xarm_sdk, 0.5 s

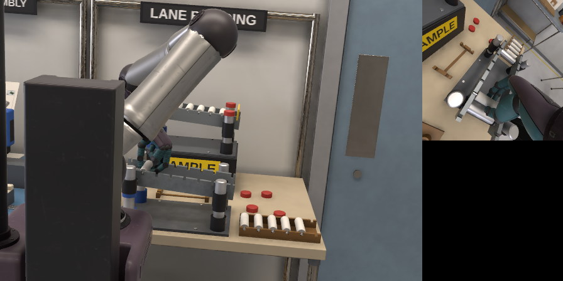R 434 -57 995, 3 32 -95, -7 -94 -32, 17, tips 15 29 124, 24 61 126, 6 61 125, -10 43 56, -22 42 51. Camera -931 -210 1408, 97 -1 -23, 1 -100 7
arm.set_servo_cartesian([434.4, -57.1, 994.6, -161.0, -0.4, -4.2])
arm.set_gripper_position(150)
arm.move_thumb(15.4, 29.1, 124.4)
arm.move_index(24.2, 60.8, 126.0)
arm.move_middle(6.1, 61.4, 125.3)
arm.move_ring(-9.7, 42.8, 55.5)
arm.move_little(-21.9, 41.8, 50.8)

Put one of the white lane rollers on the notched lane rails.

arm.set_servo_cartesian([434.3, -57.4, 994.2, -161.1, -0.4, -4.3])
arm.set_gripper_position(215)
arm.move_thumb(15.2, 24.6, 124.6)
arm.move_index(24.4, 65.5, 125.8)
arm.move_middle(6.2, 65.7, 125.3)
arm.move_ring(-9.9, 42.6, 55.7)
arm.move_little(-21.2, 41.0, 51.6)
